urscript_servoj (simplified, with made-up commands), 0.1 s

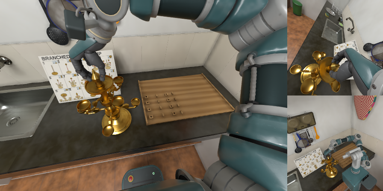R joints 122 29 -90 108 114 -60 12, 409 101 335, 0 0 -100, 33 94 0, 26, tips 15 24 124, 24 64 125, 6 66 125, -10 40 61, -21 40 55. Torso joints 723. Base. Head -10 50. Camera 129 -16 543, 63 -11 -77, -18 -98 0
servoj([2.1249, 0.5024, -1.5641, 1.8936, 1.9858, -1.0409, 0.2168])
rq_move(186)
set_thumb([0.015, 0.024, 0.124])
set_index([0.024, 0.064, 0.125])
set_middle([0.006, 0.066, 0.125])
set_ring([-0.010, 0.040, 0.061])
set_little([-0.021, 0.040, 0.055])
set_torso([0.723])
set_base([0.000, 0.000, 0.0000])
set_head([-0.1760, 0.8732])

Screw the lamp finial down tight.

servoj([2.3337, 0.4515, -1.7157, 1.9842, 1.8036, -1.0337, 0.8472])
rq_move(224)
set_thumb([0.017, 0.043, 0.119])
set_index([0.022, 0.054, 0.122])
set_middle([0.006, 0.055, 0.121])
set_ring([-0.010, 0.040, 0.058])
set_little([-0.021, 0.040, 0.053])
set_base([0.000, 0.000, -0.0002])
